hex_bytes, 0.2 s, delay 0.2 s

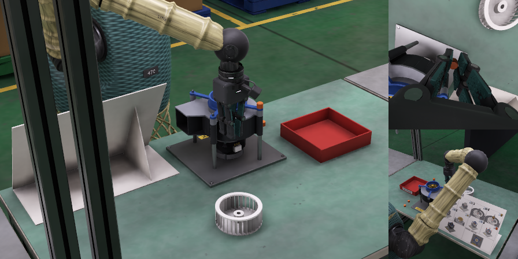R 61 819 1470, -2 100 0, -80 -1 -60, 13. Base. Camera 987, -2 49 87, 100 4 0

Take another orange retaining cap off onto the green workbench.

9097F79F9800800800EE9800800800
